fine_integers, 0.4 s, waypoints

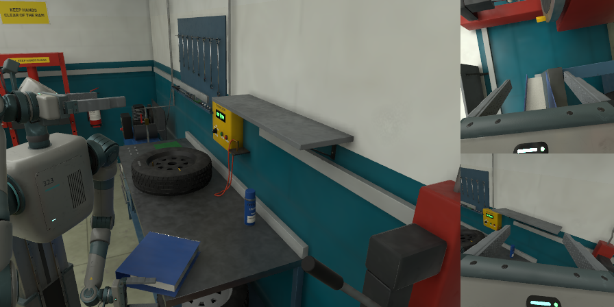R 402 -59 1716, 34 94 -7, 94 -34 5, 128. L 291 189 832, 89 45 -4, -4 0 -100, 128. Camera 1006 -715 1890, -35 87 -36, 93 37 0
40215,-5894,171647,-15036,-11108,-14507,12800,29141,18898,83229,-14179,8884,-8360,12800

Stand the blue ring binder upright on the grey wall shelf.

40197,-5908,171653,-15034,-11119,-14516,12800,26612,23300,83395,-14833,7300,-6735,12800
